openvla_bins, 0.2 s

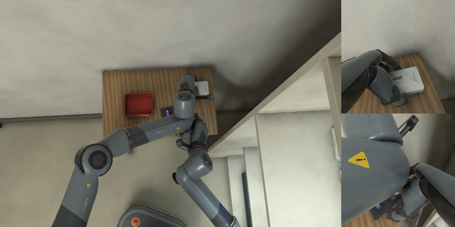R 54 42 1133, -52 -21 83, 68 -69 26, 46, tips 17 4 124, 27 89 125, 6 44 74, -13 41 67. L 102 -102 1218, 35 16 92, 27 93 -26, 37, tips 17 -9 124, 27 -81 125, 6 -44 75, -13 -40 67. Base. Camera 1176, 2 -24 -97

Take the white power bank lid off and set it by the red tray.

128 128 128 128 128 128 123 128 128 128 128 128 128 128 128 128 128 128 128 128 128 128 128 128 128 79 128 122 128 127 134 127 128 128 127 128 128 127 128 128 128
